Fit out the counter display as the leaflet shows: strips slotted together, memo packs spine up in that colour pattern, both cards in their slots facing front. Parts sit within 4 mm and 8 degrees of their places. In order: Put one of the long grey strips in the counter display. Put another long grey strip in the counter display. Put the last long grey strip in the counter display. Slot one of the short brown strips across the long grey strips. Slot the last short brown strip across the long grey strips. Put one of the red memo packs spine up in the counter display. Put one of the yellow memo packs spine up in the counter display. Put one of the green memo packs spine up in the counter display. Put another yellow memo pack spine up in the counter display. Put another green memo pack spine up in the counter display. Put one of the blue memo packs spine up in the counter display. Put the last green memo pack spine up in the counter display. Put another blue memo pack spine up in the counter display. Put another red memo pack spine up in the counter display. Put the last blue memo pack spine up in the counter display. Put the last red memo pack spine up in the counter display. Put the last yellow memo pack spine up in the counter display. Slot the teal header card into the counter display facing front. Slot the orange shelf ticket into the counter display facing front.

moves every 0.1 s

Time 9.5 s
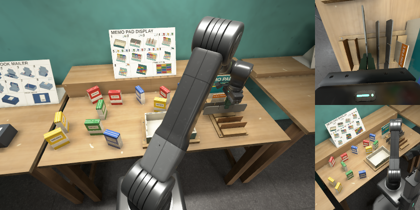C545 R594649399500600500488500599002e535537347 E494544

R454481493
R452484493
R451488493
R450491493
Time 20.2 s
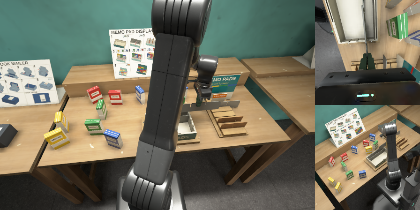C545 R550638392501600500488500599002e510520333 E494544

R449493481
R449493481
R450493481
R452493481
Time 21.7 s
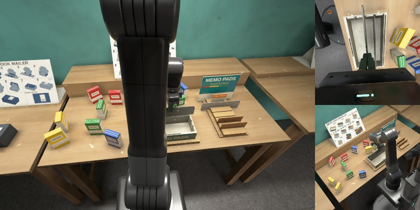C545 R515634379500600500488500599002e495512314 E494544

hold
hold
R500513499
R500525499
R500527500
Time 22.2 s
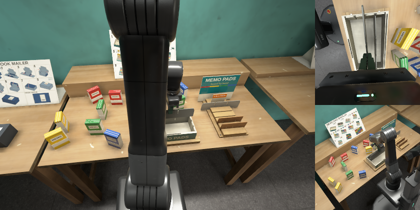C545 R515639379500600500488500599002e495513319 E494544

R500522500
R500517499
R500514499
R500515499
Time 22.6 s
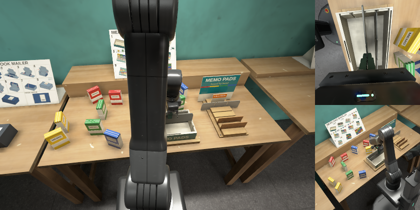C545 R515648379500600500488500599002e496516326 E494544

R500517499
R500519499
R500521500
R500521500
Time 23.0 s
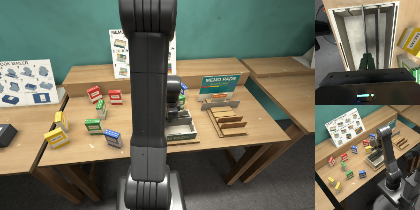C545 R515656379500600500488500599002e496519334 E494544

R499519499
R499511499
R500504499
hold
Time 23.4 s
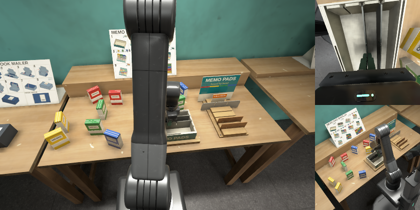C545 R515662379500600500488500599002e496522339 E494544

hold
R500500499500500500512
hold
hold
hold
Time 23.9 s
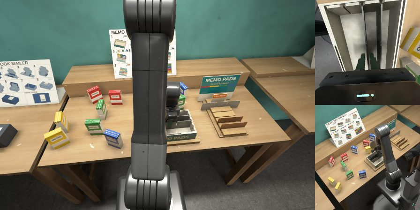C545 R515662379500600500488500599014e496522339 E494544

R500492499
R500479499
R503469501
R509465504
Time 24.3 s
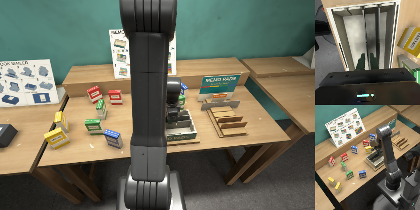C545 R515654379500600500488500599014e496518332 E494544

R520471509
R532483515
R542492521500500500516
R547495523
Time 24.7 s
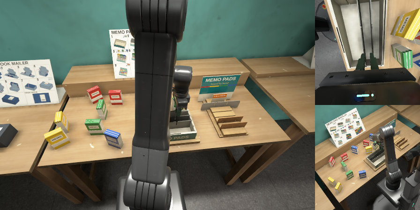C545 R526646384500600500488500599014e501518330 E494544

R548495523
R547495523
R547495523
R547495523
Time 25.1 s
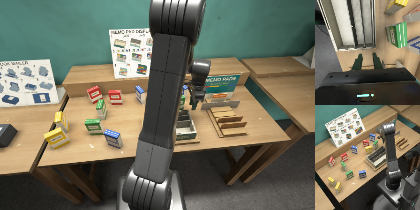C545 R549644396499600500488500599030e511523338 E494544

R548495523
R547495523
R547495522
R547494522
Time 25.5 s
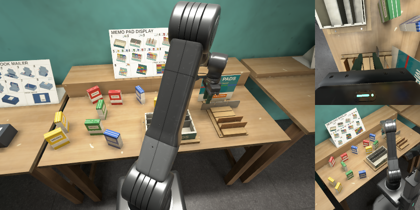C545 R569642407499600500488500599030e522531346 E494544

R547494523
R546495523
R541495520
R533496515
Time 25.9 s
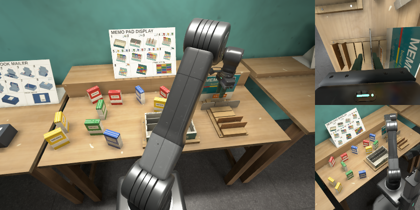C545 R589640417499600500488500599030e533541354 E494544

R525500511
R518505509
R511513505
R504520501
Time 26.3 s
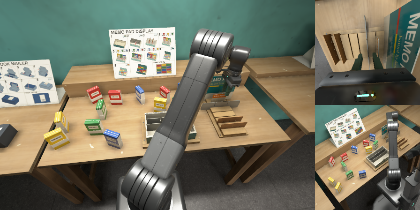C545 R597642421500600500488500599030e538549358 E494544

R500519499
hold
R499501499
hold
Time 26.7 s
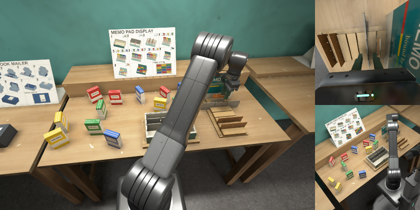C545 R598647421500600500488500599030e539551360 E494544

hold
hold
hold
R499498499
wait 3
R499508499
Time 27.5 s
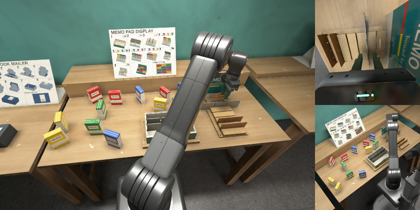C545 R598647421500600500488500599030e539550360 E494544

R499518499
R499523499
R499523499
R499523498
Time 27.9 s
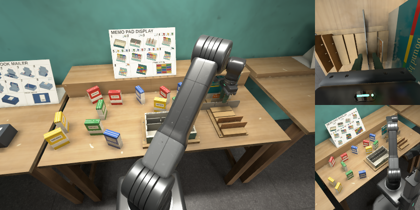C545 R598656421500600500488500599030e540554362 E494544

R499520498
R499511499
hold
R499499499
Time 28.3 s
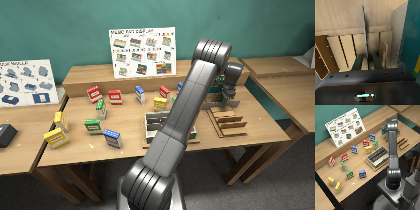C545 R597662421500600500488500599030e541557363 E494544

R499499499500500500470
hold
hold
hold
hold
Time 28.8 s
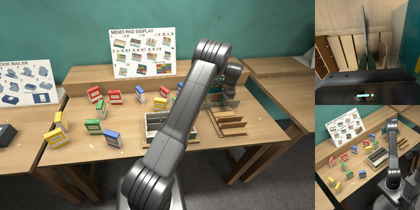C545 R597662421500600500488500599002e541557363 E494544

hold
R499496499
R499485499
R497472498
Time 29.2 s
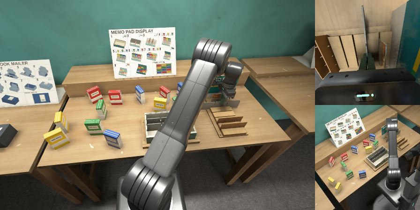C545 R597660421500600500488500599002e541556363 E494544

R487467492
R476469485
R466473478
R459476474
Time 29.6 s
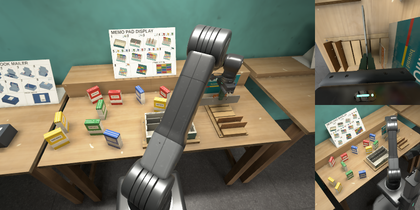C545 R589647415500600500488500599002e534543355 E494544

R456481472
R455485472
R454489472
R453491471
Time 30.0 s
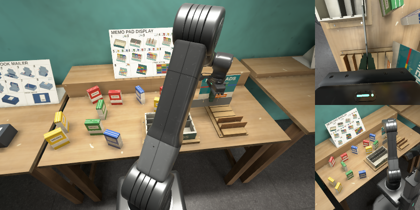C545 R570641404500600500488500599002e522529344 E494544

R452492470
R451493469
R451493469
R452493470
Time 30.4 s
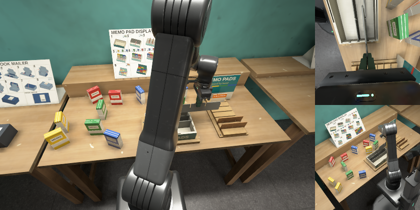C545 R549638391500600500488500599002e510520332 E494544

R452493470
R451493470
R451493470
R453493470
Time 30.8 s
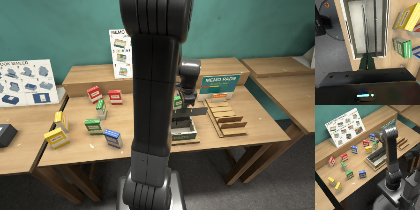C545 R529635378500600500488500599002e500513317 E494544

R461494475
R470496482
R484498490
hold
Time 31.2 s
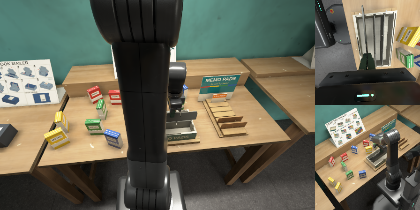C545 R516634370500600500488500599002e495511307 E494544

R499500500
hold
R500501500
R500512500
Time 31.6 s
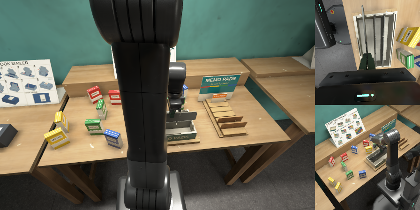C545 R516634370500600500488500599002e495511307 E494544

R499524500
R499527500
R500523500
R500517500
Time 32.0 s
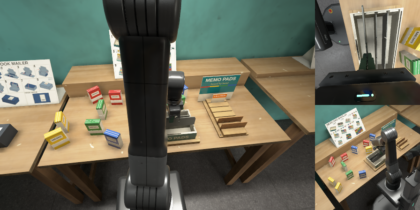C545 R516644370500600500488500599002e496513317 E494544

R500514500
R500515499
R500517499
R499519499
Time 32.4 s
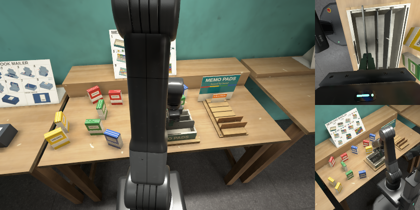C545 R516651370500600500488500599002e496515324 E494544

R499521500
R500522500
R500520499
R500511499
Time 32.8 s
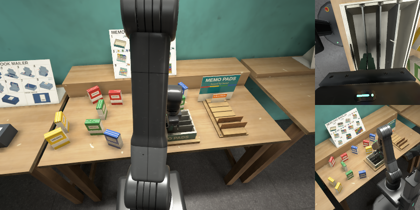C545 R516661370500600500488500599002e497519333 E494544

hold
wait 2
R500500499
hold
R500500500
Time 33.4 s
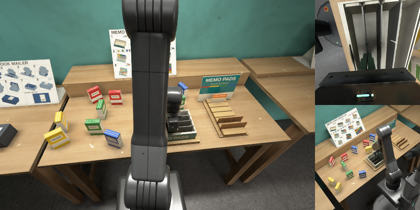C545 R516661370500600500488500599002e497519334 E494544

hold
hold
R500500499500500500512
hold
hold
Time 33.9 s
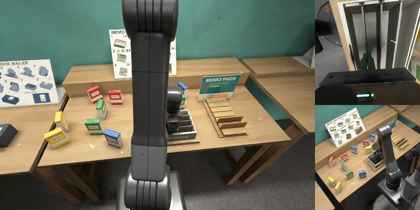C545 R516661370500600500488500599002e497520334 E494544

hold
hold
hold
R500492500
R500478500
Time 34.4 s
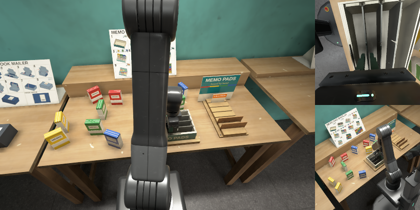C545 R516660370500600500488500599014e497519333 E494544

R505468500
R513466501
R526474505
R540488509
